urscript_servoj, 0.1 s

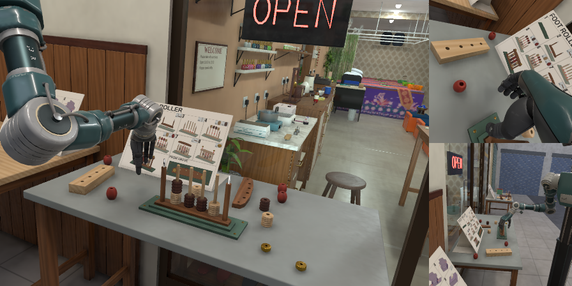R joints -44 8 55 115 62 -61 -43, 171 -459 133, 1 -3 -100, 99 -10 1, 62, tips 15 8 124, 21 85 125, 4 85 125, -13 86 122, -28 88 110. Torso joints 884. Base. Camera -784 -303 504, 88 -38 -28, -37 -93 9
servoj([-0.7673, 0.1419, 0.9632, 2.0140, 1.0874, -1.0615, -0.7502])
rq_move(90)
set_thumb([0.015, 0.008, 0.124])
set_index([0.021, 0.085, 0.125])
set_middle([0.004, 0.085, 0.125])
set_ring([-0.013, 0.086, 0.122])
set_little([-0.028, 0.088, 0.110])
set_torso([0.884])
set_base([0.000, 0.000, 0.0000])

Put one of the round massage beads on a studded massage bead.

servoj([-0.7814, 0.1576, 0.7779, 2.0136, 1.0076, -0.9378, -0.7049])
set_little([-0.027, 0.087, 0.110])
set_base([0.000, 0.000, -0.0002])
